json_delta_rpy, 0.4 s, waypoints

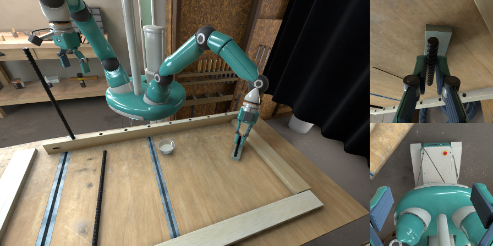R 437 38 254, 0 0 -100, 0 -100 0, 96. L 274 690 47, 42 1 -91, -4 100 0, 12. Camera 830 673 514, -72 -30 -62, -43 90 6

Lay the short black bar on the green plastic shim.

{"right": {"position": {"x": 0.2, "y": 0.0, "z": 0.0}}, "left": {"position": {"x": 0.7, "y": 0.3, "z": -15.6}, "rotation": {"roll": 0.0, "pitch": 0.1, "yaw": 0.9}, "grip": 0.29}}
